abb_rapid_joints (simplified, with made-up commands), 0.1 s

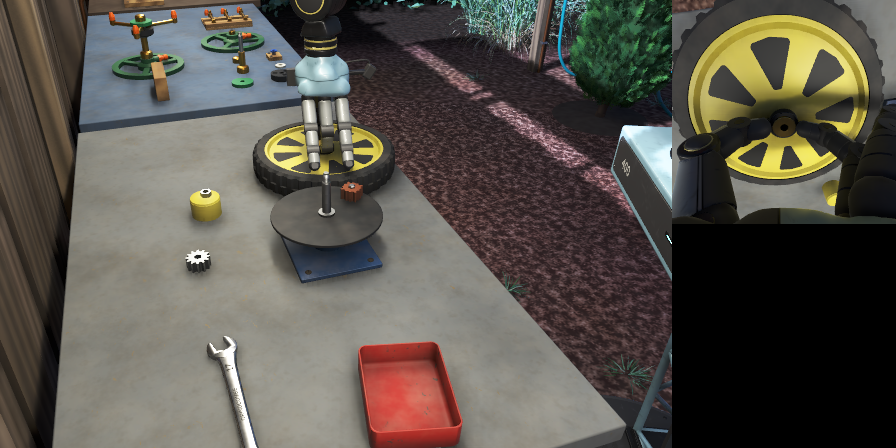R joints 43 42 21 101 -16 44 -119, 652 -296 53, -3 7 -100, -25 97 8, 30, tips 0 -28 159, 30 123 158, 0 26 162, -30 126 156. Torso joints 500. Camera 497 767 563, 10 -83 -54, -99 -12 0
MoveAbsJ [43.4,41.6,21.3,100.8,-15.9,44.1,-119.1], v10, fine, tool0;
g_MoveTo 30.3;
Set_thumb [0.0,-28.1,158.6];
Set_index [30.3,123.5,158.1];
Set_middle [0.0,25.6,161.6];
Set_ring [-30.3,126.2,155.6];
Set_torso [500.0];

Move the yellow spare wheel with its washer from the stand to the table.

MoveAbsJ [43.3,41.8,21.2,100.8,-16.0,44.0,-119.0], v10, fine, tool0;
g_MoveTo 29.8;
Set_thumb [0.0,-29.1,158.6];
Set_index [30.3,124.5,158.1];
Set_middle [0.0,25.6,162.6];
Set_ring [-30.3,126.7,155.0];
